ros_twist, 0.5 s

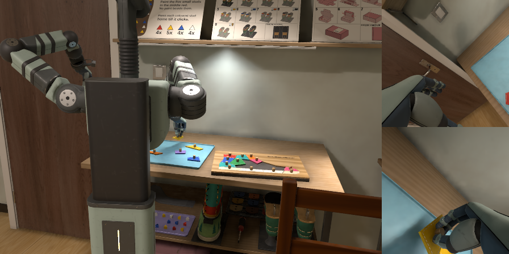R 622 -113 850, -1 -1 -100, 91 -42 -1, 7, tips 12 29 105, 20 48 106, 6 48 105, -9 34 54. L 440 301 1116, 0 0 -100, -100 0 0, 81, tips 13 10 103, 18 -89 104, 3 -89 105, -11 -90 102. Base. Camera -1097 -281 1364, 96 6 -26, 6 -100 2

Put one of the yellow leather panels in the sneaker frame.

right_twist: {linear: {x: -0.139, y: -0.205, z: 0.004}, angular: {x: 0.03, y: 0.01, z: 0.53}}
right_gripper: {position: 0.000}
right_thumb: {thumb_x: 0.000, thumb_y: 0.000, thumb_z: 0.000}
right_index: {index_x: 0.000, index_y: 0.000, index_z: 0.000}
right_middle: {middle_x: 0.000, middle_y: 0.000, middle_z: 0.000}
right_ring: {ring_x: 0.000, ring_y: 0.000, ring_z: 0.000}
left_twist: {linear: {x: 0.000, y: -0.001, z: 0.000}, angular: {x: 0.00, y: 0.00, z: 0.00}}
left_gripper: {position: 0.081}
left_thumb: {thumb_x: 0.000, thumb_y: 0.000, thumb_z: 0.000}
left_index: {index_x: 0.000, index_y: 0.000, index_z: 0.000}
left_middle: {middle_x: 0.000, middle_y: 0.000, middle_z: 0.000}
left_ring: {ring_x: 0.000, ring_y: 0.000, ring_z: 0.000}
cmd_vel: {linear: {x: 0.000, y: 0.000}, angular: {z: 0.000}}
